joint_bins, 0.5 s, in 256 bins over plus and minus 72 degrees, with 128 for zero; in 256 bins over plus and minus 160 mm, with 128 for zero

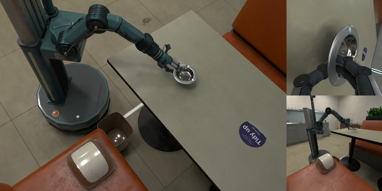R joints 61 -64 32 97 89 -12 -79, 656 -147 798, 78 -17 -60, 59 -13 80, 0, tips 0 -6 120, 10 6 123, -10 6 123. Torso joints 560. Camera 489 -858 1847, 2 47 -88, 99 11 8

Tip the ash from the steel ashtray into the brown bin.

119 140 119 135 137 131 117 0 128 128 128 128 128 128 128 127 128 128
